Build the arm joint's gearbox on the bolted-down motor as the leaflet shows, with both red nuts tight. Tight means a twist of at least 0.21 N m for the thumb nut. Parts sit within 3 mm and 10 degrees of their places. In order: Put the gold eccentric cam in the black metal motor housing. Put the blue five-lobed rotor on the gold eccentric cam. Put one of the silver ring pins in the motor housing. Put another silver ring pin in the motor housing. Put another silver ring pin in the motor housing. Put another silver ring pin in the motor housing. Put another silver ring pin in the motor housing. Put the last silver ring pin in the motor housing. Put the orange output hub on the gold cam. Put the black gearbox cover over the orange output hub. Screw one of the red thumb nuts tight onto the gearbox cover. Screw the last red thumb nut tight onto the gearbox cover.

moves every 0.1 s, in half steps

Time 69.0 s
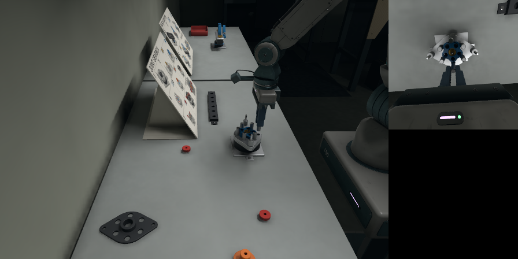C533 R550614441500600500500500600010e604491412

R500512500
R500510500
R500512500
R500512500
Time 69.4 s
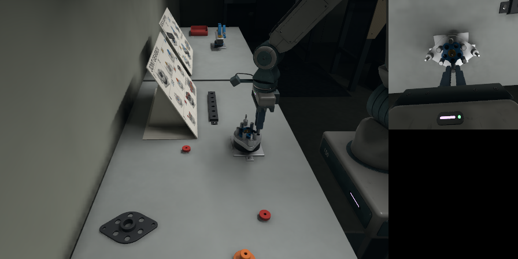C533 R550616441500600500500500600010e602492412

R502512499
R502512499
R500512500
R500512500
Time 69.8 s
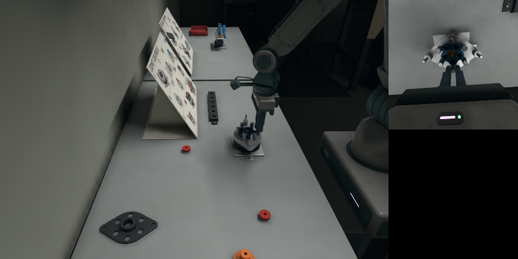C533 R550619441500600500499500600010e599493412

R500510500
R500508500
hold
hold
R500500500
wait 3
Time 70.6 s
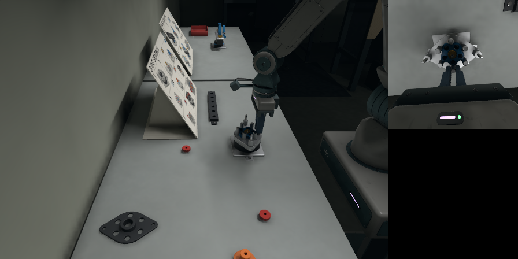C533 R550620441500600500500500600010e598493412

R500500500500500500510
hold
hold
hold
R500492500
